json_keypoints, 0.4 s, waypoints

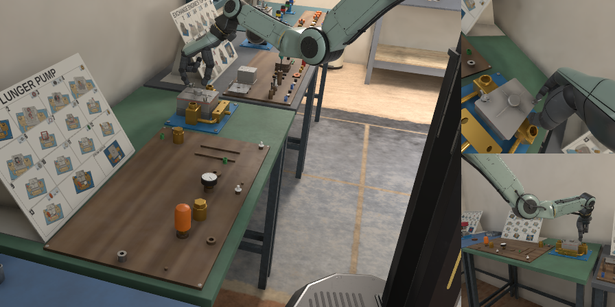R 601 -424 897, 0 0 -100, 100 -1 0, 22, tips 19 28 148, 20 84 150, 8 53 89, -13 48 80. Base. Camera 496 1088 1458, -2 -88 -48, -100 -1 6
{"arm": {"points": [601.1, -424.8, 1017.3, 580.5, -424.3, 897.3, 622.3, -424.6, 897.4], "thumb": [19.4, 27.7, 148.4], "index": [20.3, 84.4, 150.2], "middle": [8.0, 52.7, 89.5], "ring": [-13.3, 48.2, 79.6]}, "base": [0.0, 0.0, 0.000]}

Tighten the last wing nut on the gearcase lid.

{"arm": {"points": [580.2, -435.7, 1016.9, 559.7, -435.5, 896.8, 601.4, -436.0, 896.9], "thumb": [19.6, 27.5, 148.4], "index": [19.7, 84.0, 150.2], "middle": [8.1, 52.7, 89.2], "ring": [-13.3, 48.2, 79.1]}}
